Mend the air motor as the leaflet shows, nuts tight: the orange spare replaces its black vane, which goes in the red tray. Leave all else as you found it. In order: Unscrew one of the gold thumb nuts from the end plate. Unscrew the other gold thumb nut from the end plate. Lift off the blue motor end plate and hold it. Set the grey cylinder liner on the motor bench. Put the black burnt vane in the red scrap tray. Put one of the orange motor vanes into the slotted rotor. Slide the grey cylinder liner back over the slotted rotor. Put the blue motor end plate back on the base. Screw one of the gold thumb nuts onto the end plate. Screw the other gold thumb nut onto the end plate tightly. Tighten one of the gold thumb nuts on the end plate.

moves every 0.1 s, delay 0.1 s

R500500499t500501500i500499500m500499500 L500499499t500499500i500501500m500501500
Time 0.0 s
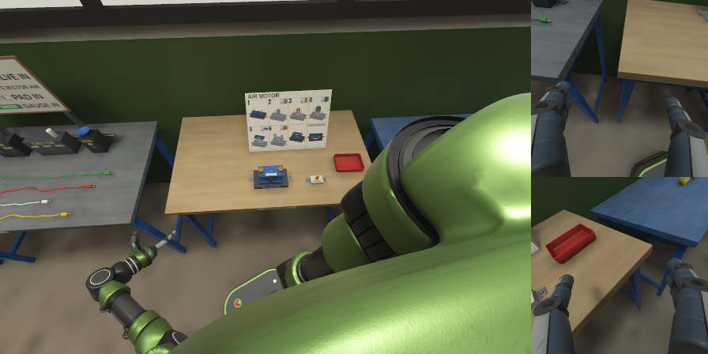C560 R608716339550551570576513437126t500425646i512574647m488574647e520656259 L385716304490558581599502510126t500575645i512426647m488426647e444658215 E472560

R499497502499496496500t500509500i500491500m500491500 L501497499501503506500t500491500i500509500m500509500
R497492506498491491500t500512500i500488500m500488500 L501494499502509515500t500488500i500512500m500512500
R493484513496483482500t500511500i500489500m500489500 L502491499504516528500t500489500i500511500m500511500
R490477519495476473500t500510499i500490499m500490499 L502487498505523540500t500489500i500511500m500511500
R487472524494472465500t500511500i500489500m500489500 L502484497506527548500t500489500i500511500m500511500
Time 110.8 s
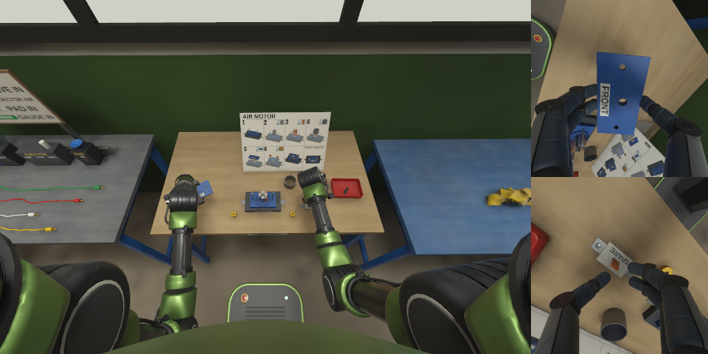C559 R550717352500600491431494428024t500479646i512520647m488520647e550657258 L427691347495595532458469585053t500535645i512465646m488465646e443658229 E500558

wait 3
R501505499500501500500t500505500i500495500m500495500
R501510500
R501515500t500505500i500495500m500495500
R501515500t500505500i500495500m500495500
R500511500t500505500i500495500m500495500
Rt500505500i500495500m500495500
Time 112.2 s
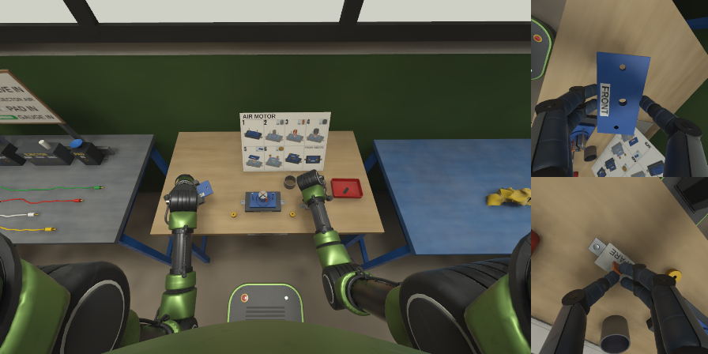C559 R550723352500600491430494429000t500492646i512508647m488507647e550657259 L427691347495595532458469585053t500535645i512465646m488465646e443658229 E500558

R499485499501500500500t500505497m500497498
R495476499504498501500i500495498m500497499
R490472498508496501500
R484469497512492502500t500503499
R478469496516489502500
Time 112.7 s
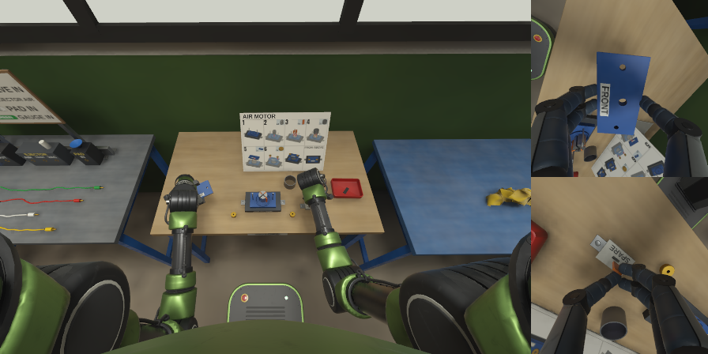C559 R549717352500600495432496427000t500494644i512507647m488504645e550658256 L427691347495595532458469585053t500535645i512465646m488465646e443658229 E500558

R475468497518488502500
R472468496519487501500
R466469497517485499500
R459471497513483497500
R450477499506482494500
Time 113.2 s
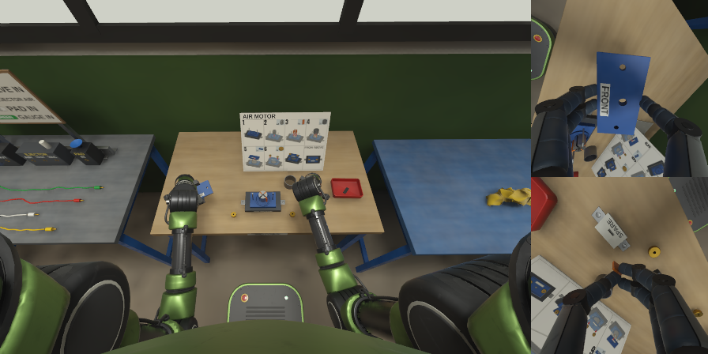C559 R537703352498598520447516417000t500494645i512507646m488504645e553659243 L427691347495595532458469585053t500535645i512465646m488465646e443658229 E500558

R444484499499481492500
R440490500494481491500
R438493500491481490500
R438494499489481490500
R438493499488481491500
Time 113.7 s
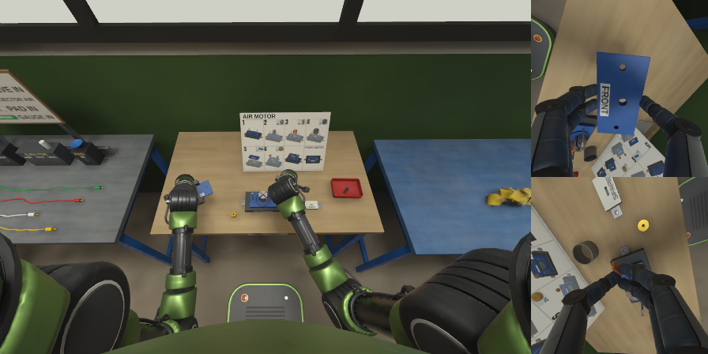C559 R516697352503598519470519406000t500494645i512507646m488504645e549658249 L427691347495595532458469585053t500535645i512465646m488465646e443658229 E500558

R440493499488481492500
R443496499488482493500
R455506499491486494500
R468517499493490496500
R484524498
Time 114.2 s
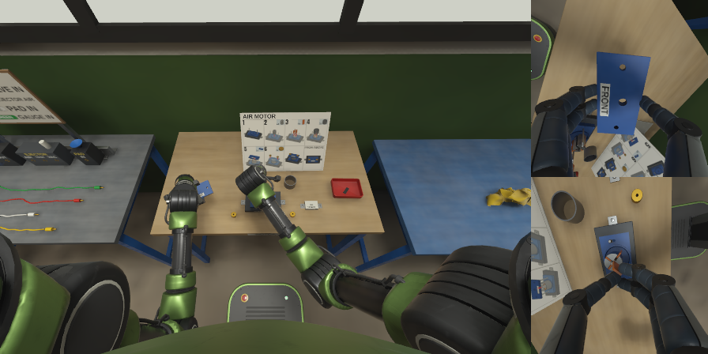C559 R492696352513599505497505400000t500494645i512507646m488504645e537655263 L427691347495595532458469585053t500535645i512465646m488465646e444658229 E500558

R494523499
R500516498
R501508499
hold
hold
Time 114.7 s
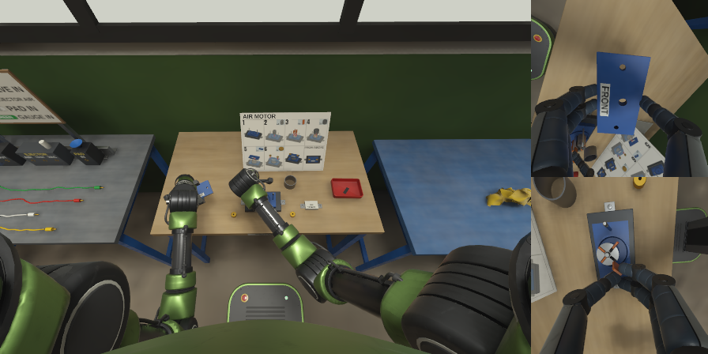C559 R488704351514599502501501400000t500494645i512507646m488504645e534654265 L427691347495595532458469585053t500535645i512465646m488465646e443658229 E500558

hold
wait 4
R502500498
hold
hold
R501499499
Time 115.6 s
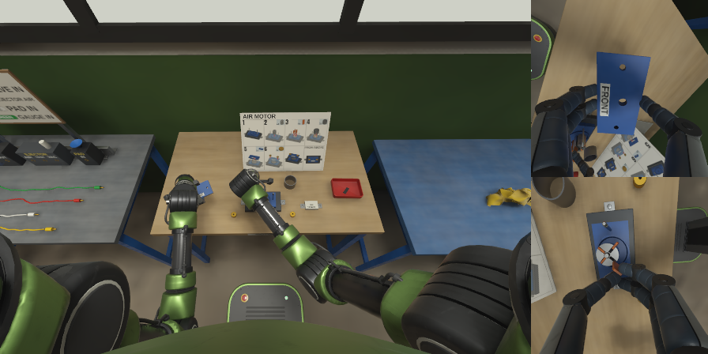C559 R488705351514599502501502400000t500494645i512507646m488504645e535654265 L427691347495595532458469585053t500535645i512465646m488465646e444658229 E500558

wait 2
R500501499501501497500
R499503499502502494500
R499503499502502493500
R499502499501501496500
hold
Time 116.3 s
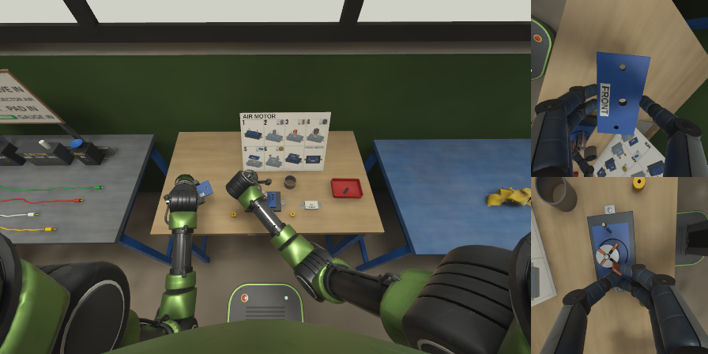C559 R488705351520598503500503400000t500494645i512507646m488504645e533653266 L427691347495595532458469585053t500535645i512465646m488465646e443658229 E500558

hold
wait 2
R501500499
R501501500
R501504500
R501505499
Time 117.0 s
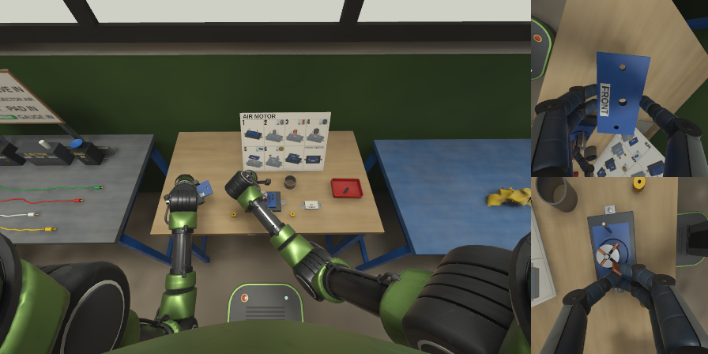C559 R488706352520598503500503400000t500494645i512507646m488504645e533653266 L427691347495595532458469585053t500535645i512465646m488465646e444658229 E500558

R501504499
hold
hold
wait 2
R501501498t500503499i500494498
R501503498
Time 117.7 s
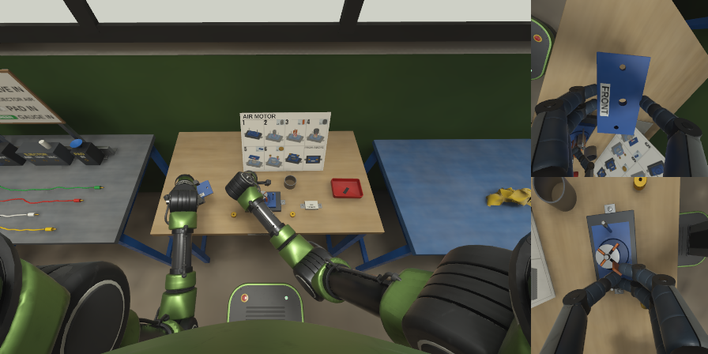C559 R488707352520598503500503400000t500494645i512507646m488504645e533653266 L427691347495595532458469585053t500535645i512465646m488465646e444658229 E500558

R501506498
R501507499
R500507499
R500506499
R500506499
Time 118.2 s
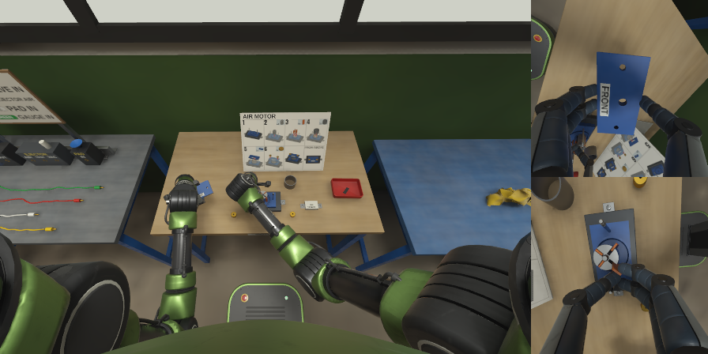C559 R488710351520598503500503400000t500493645i512507647m488504645e533653266 L427691347495595532458469585053t500535645i512465646m488465646e444658229 E500558

R501507499
R501507499
R501507499
R501506499
R501507499
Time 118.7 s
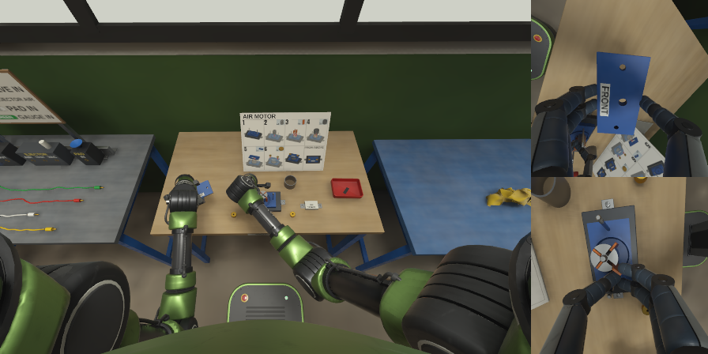C559 R488713351520598503500503400000t500493645i512507647m488504645e532653266 L427691347495595532458469585053t500535645i512465646m488465646e444658229 E500558

R501507499
R501507499
R501506499
hold
hold
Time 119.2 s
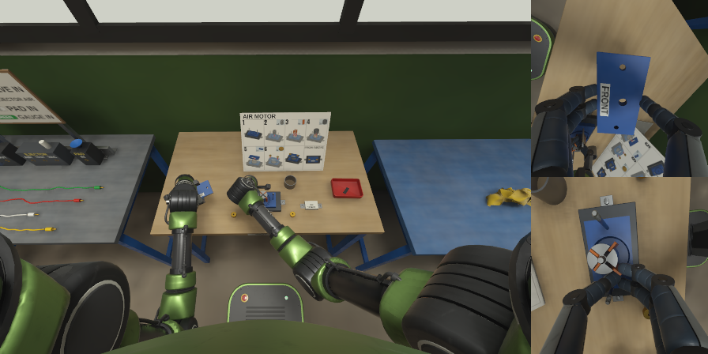C559 R488716351520598503500503400000t500493645i512507647m488504645e532653266 L427691347495595532458469585053t500535645i512465646m488465646e444658229 E500558

hold
Rt500502500i500497499
Rt500501500i500499500m500499500
Rt500499500i500501500m500501500
Rt500497500i500503500m500503500
hold
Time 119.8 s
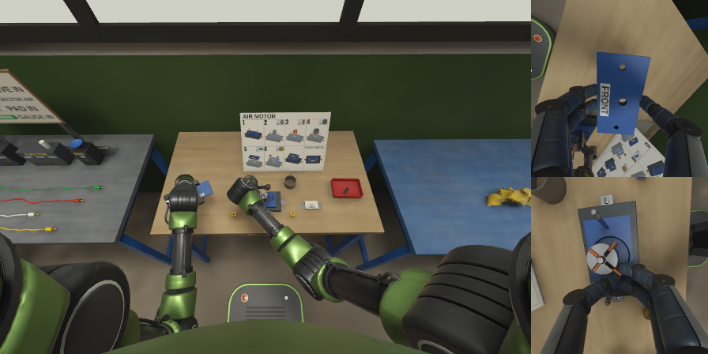C559 R488716352520598503500503400000t500493645i512508647m488504646e532653267 L427691347495595532458469585053t500535645i512465646m488465646e444658229 E500558

hold
Rt500498500
hold
Rt500498500
hold
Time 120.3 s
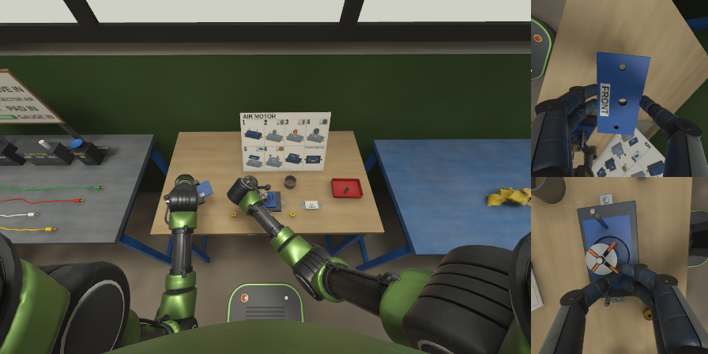C559 R488716351520598503500503400001t500491645i512510647m488507645e532653266 L427691347495595532458469585053t500535645i512465646m488465646e444658229 E500558

R501498499
R500495498
R500491498
R500484498
R500480498m500501500
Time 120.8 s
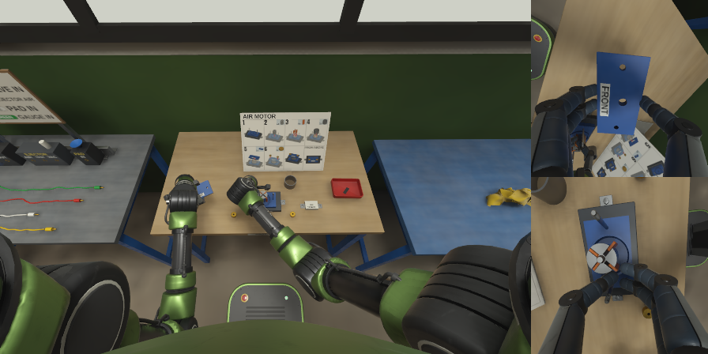C559 R488715351520598503500503400002t500489645i512510647m488507645e532653266 L427691347495595532458469585053t500535645i512465646m488465646e444658229 E500558

R500478498m500502501
R500482499
R501488499m500502501
hold
R501497499
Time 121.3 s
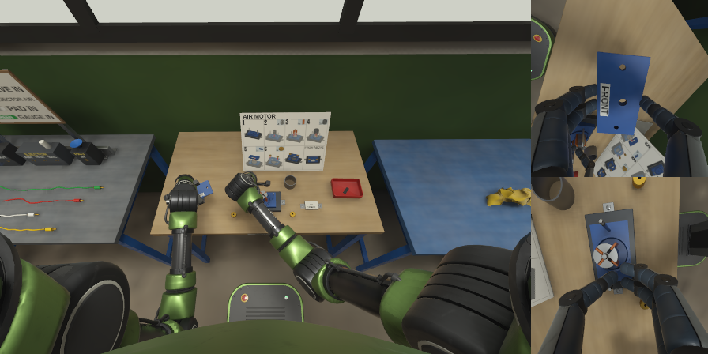C559 R488708351520598503500503400003t500489645i512510647m488509646e533653266 L427691347495595532458469585053t500535645i512465646m488465646e444658229 E500558

Rm500501500
Li500520495
hold
hold
R501488500500501500500t500493500i500507500m500507500
R503477501501502500500t500484500i500516500m500515500
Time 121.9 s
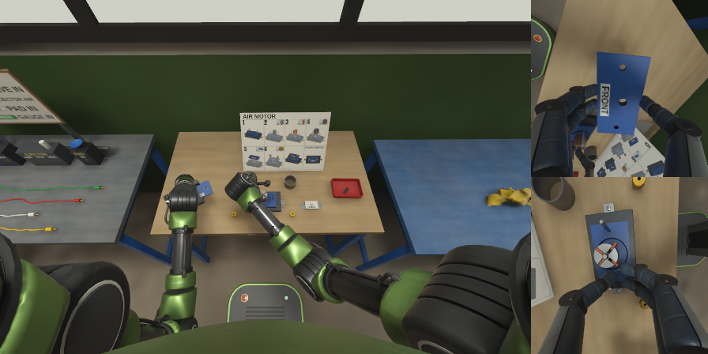C559 R488708351520598503500503400003t500489645i512510647m488510646e533653266 L427691347495595532458469585053t500535645i512465646m488465646e444658229 E500558

R509475505502504502500t500477500i500523500m500523500
R516482509503507505500t500474500i500527500m500527500
R522492512504510507500t500473500i500528500m500528500
R524499514505511508500m500520500
R525504514506512508500t500489500
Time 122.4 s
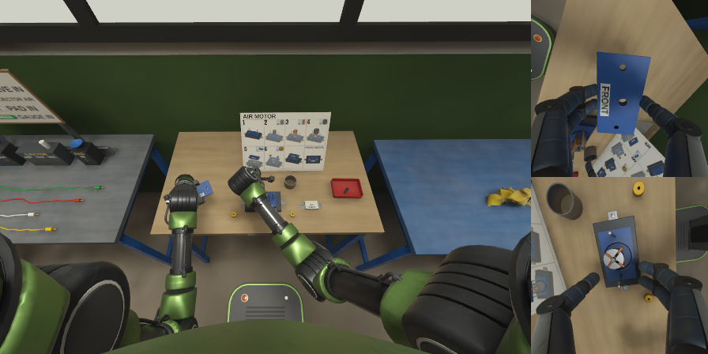C559 R492701354516599504493506400063t500459646i512539647m488539647e534654266 L427691347495595532458469585053t500535645i512465646m488465646e444658229 E500558

R525506514505512507500
R525506515505512508500
R524505515505511508500
R524506515505511508500m500501500
R524506514504511508500
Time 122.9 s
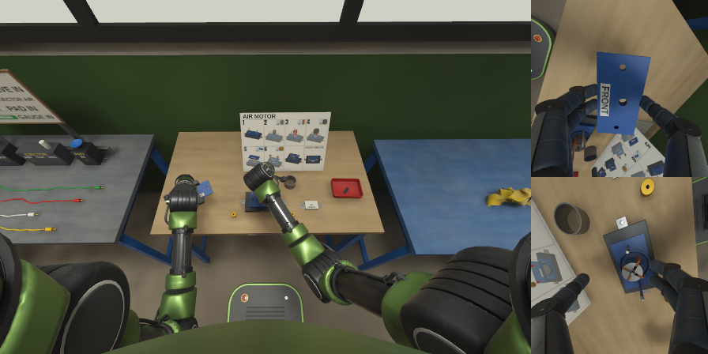C559 R501703360506599509475511404085t500448646i512550647m488550647e539655265 L427691347495595532458469585053t500535645i512465646m488465646e443658229 E500558

R525506514504512508500
R524506514503512509500
R524506515503512509500
R524506515503512509500
R525506515503512509500
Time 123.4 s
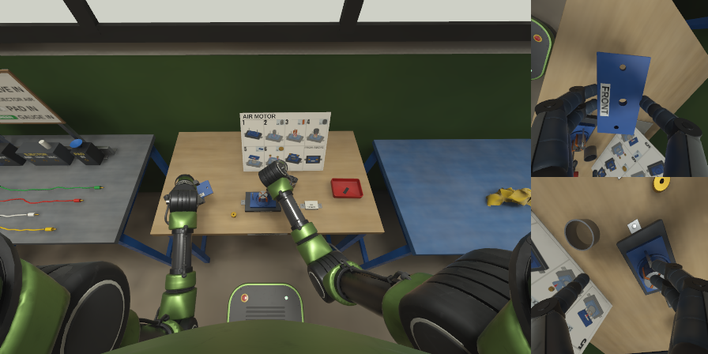C559 R510705367496599514458511410087t500448646i512554646m488551647e542655265 L427691347495595532458469585053t500535645i512465646m488465646e443658229 E500558

R524507516503511509500
R524506515503511509500
R524506515503511509500
R524505514502512509500
R524505514502511509500
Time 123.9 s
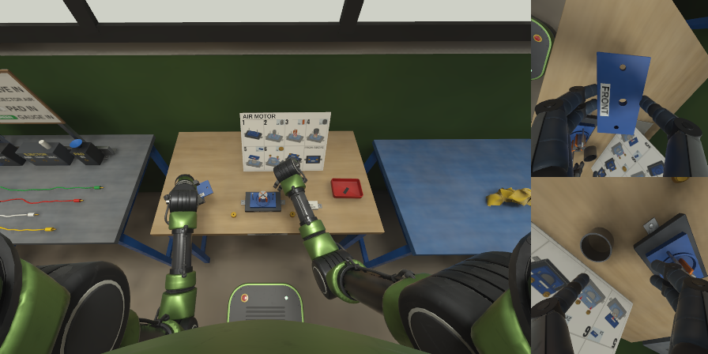C559 R520708373486597519443507418086t500448646i512551647m488551647e545655266 L427691347495595532458469585053t500535645i512465646m488465646e443658228 E500558

R523509514501511509500
R521513512501510508500
R515518509501507506500
R510520505501504504500
R505515502501502502500
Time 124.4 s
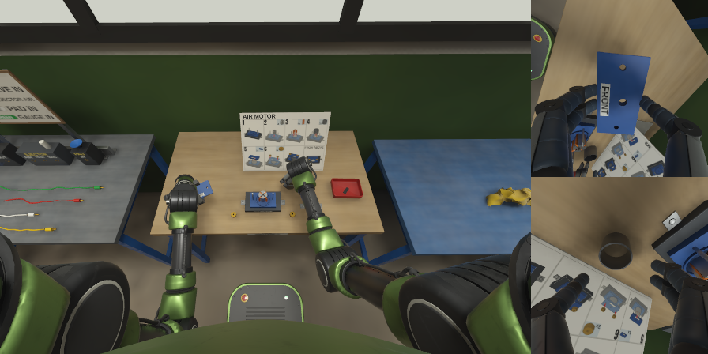C559 R529714380477594523431501428086t500448646i512551647m488551647e547654269 L427691347495595532458469585053t500535645i512465646m488465646e443658229 E500558

R502508500
hold
hold
hold
hold
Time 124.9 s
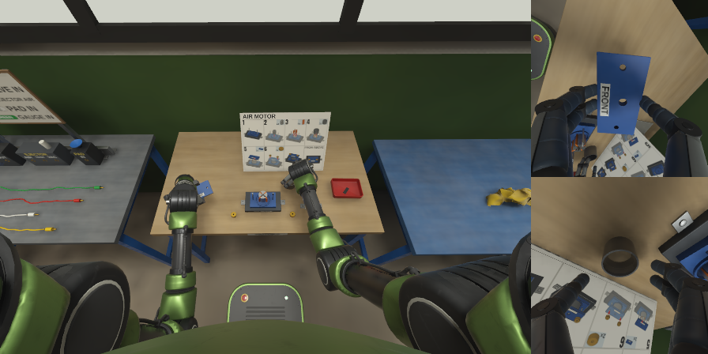C559 R529717380476594524430500429086t500448646i512551647m488551647e547654270 L427691347495595532458469585053t500535645i512465646m488465646e443658229 E500558

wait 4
R500499499
hold
hold
R500505499t500508500i500492500m500492500
R500512499t500512500i500488500m500489500
R500517499t500512500i500489500m500489500
R499518499t500511500i500488500m500488500
R500518499t500503500i500498500m500498500
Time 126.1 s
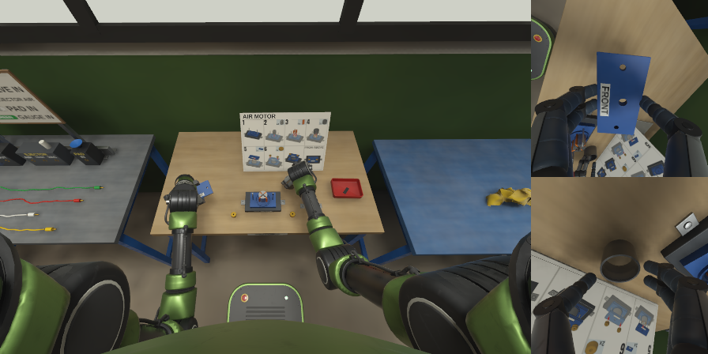C559 R529721380476594524430500429064t500460646i512540647m488540647e547654270 L427691347495595532458469585053t500535645i512465646m488465646e443658229 E500558

R500517499t500508499i500493499m500493499
R500512498t500502500i500499500m500499500
Rt500508499i500494499m500494499
Rt500513497i500489498m500490498
Rt500517496i500487498m500487498
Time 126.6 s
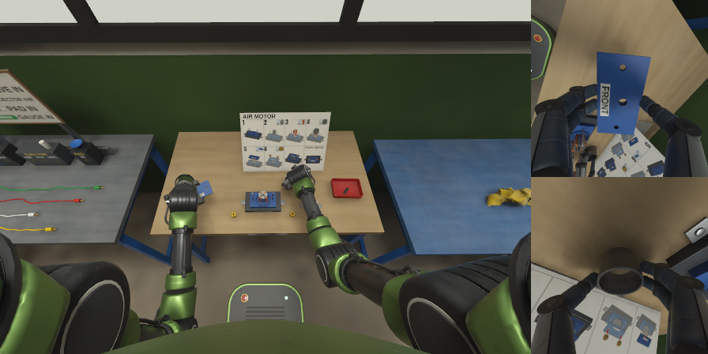C559 R529726380476594524430500429054t500465645i512535646m488535646e547654272 L427691347495595532458469585053t500535645i512465646m488465646e443658229 E500558

Rm500488498
Rt500516496i500486498m500487498
Ri500487498
R501498499t500515497m500488498
R501487499
R501474500
R500461500
R500456499
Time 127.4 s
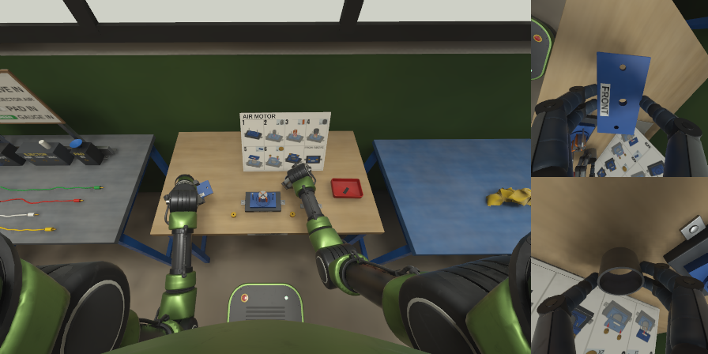C559 R529722380476594524430500429052t500466645i512535646m488535646e547654271 L427691347495595532458469585053t500535645i512465646m488465646e443658228 E500558

R500454499
R498454498
R491457493
R480462484
R467472474
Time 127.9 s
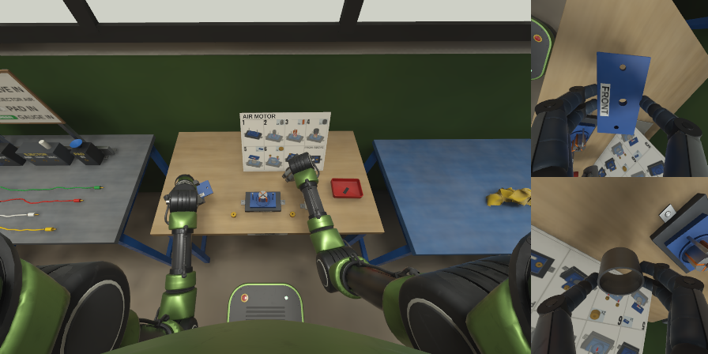C559 R528704379476594524430501429052t500466645i512535646m488535646e547655269 L427691347495595532458469585053t500535645i512465646m488465646e443658228 E500558

R456481466
R450488461
R448491459
R448492459
R450495461
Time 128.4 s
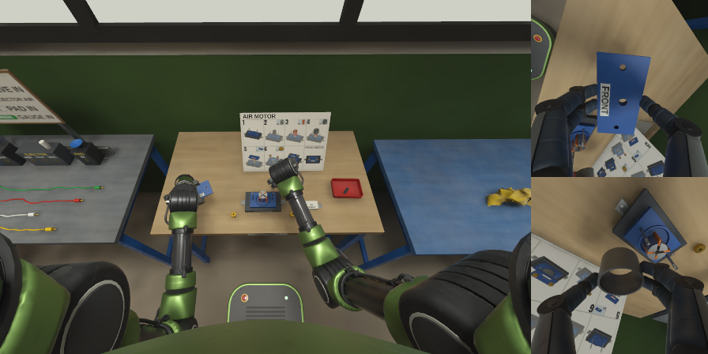C559 R509697366476594525429501429052t500466645i512535646m488535646e545656262 L427691347495595532458469585053t500535645i512465646m488465646e443658229 E500558

R459505469
R472517478
R486525487
R494526493
R499518497
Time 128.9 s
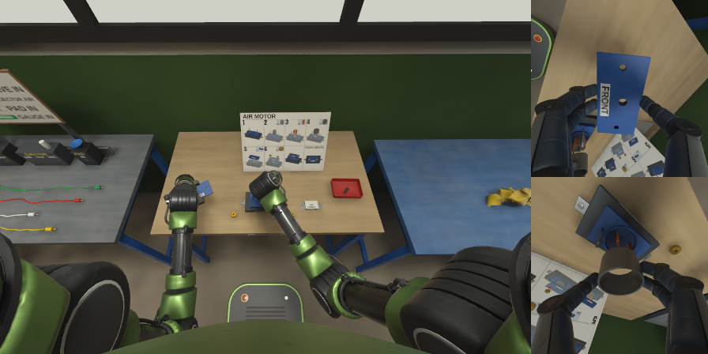C559 R496702355476594524430501429052t500466645i512535646m488535646e543657257 L427691347495595532458469585053t500535645i512465646m488465646e444658229 E500558

hold
hold
hold
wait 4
R501499498499500500500
R500500498498500500500
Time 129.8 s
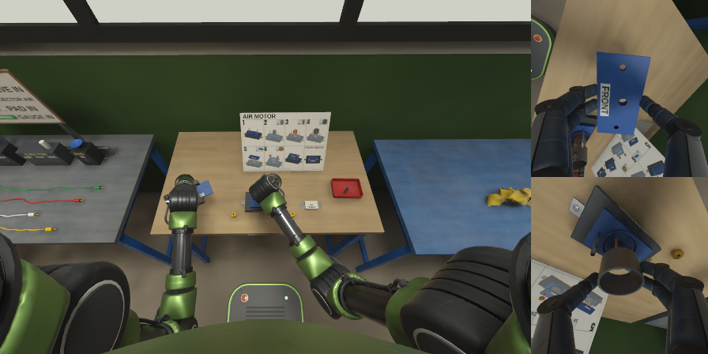C559 R496705355476594524430500429052t500466645i512535646m488535646e543657257 L427691347495595532458469585053t500535645i512465646m488465646e443658229 E500558

R500502498
R500505499
R501506499
R501506499
R501506498
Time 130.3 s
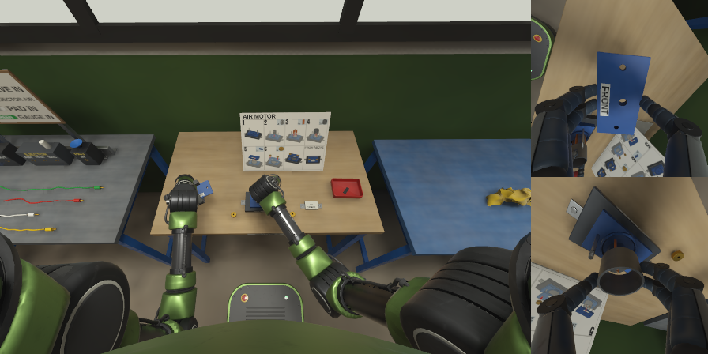C559 R495707355476595522430499429052t500466645i512535646m488535646e543657257 L427691347495595532458469585053t500535645i512465646m488465646e443658229 E500558

R501507498
R501507498
R501506499
R501506499
R500506499
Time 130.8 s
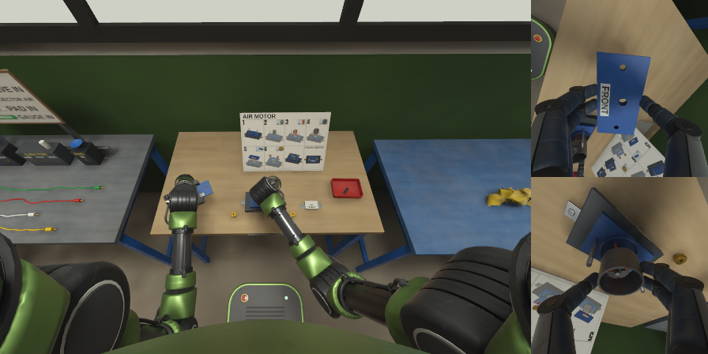C559 R496710355476595522430499429052t500466645i512535646m488535646e543657257 L427691347495595532458469585053t500535645i512465646m488465646e443658229 E500558

R500506499
R500506499
R501506499
R501507498
R501507499
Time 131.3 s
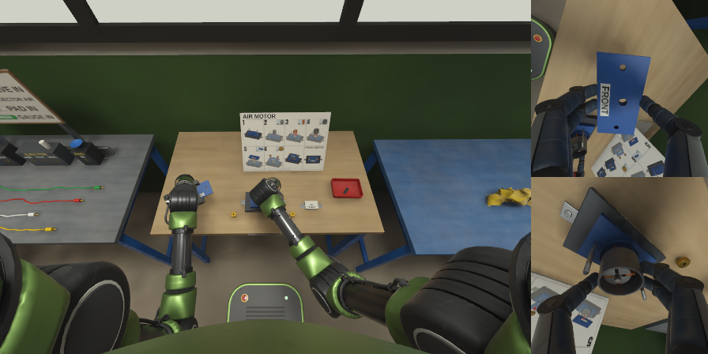C559 R495714355476595522430499429052t500466645i512535646m488535646e543657257 L427691347495595532458469585053t500535645i512465646m488465646e443658229 E500558

R501506499
R500506499
R501506498
R501506498
hold
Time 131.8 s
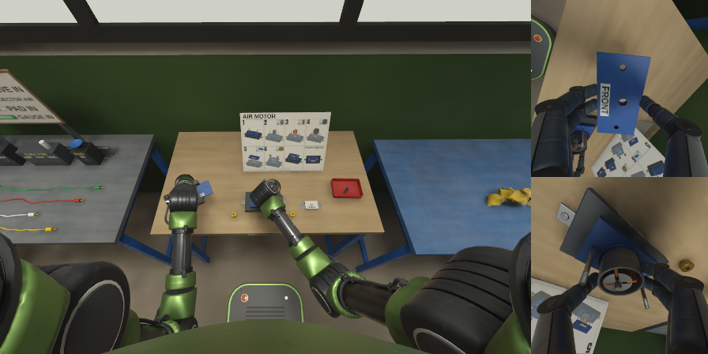C559 R495717355476595522430499429052t500466645i512535646m488535646e543657257 L427691347495595532458469585053t500535645i512465646m488465646e443658229 E500558

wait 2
Rt500512498i500489499m500490499
Rt500505500i500496500m500496500
R500500499t500499500i500501500m500501500
Rt500498500i500502500m500502500
Rt500497500i500503500m500503500
Rt500497500i500504500m500504500
